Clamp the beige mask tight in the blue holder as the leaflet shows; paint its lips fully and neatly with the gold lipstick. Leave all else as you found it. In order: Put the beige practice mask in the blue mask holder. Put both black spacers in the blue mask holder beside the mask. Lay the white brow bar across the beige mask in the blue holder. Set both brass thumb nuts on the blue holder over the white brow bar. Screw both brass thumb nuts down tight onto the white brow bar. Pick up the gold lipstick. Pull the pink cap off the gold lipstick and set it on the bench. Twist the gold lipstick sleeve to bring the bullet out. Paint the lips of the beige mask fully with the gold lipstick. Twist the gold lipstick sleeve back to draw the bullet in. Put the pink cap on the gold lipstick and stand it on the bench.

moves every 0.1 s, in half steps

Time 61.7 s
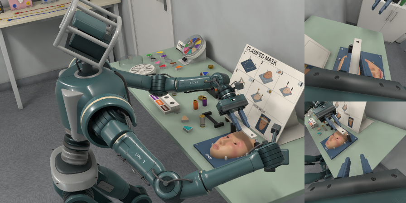C529 R568724542515560578598500481031e489714501 L562734605529561427407500462025e481719683

L535508508500500502500
L522512505499500502500
L507514502499500504500
L500514502499500504500
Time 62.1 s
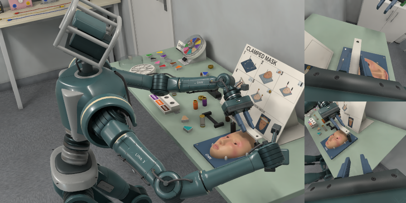C529 R568724542515560578598500481031e489714501 L565737606528562426407497463025e483717679

L500514500499500504500
L502514500498500507500
L504514501496500509500
L503512503
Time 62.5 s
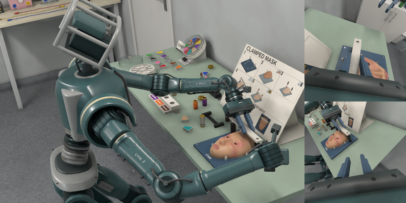C529 R568724542515560578598500481031e489714501 L566739606524562425407491463025e484716677

L501514506
L501514504
L502512501
L500516500502498491500
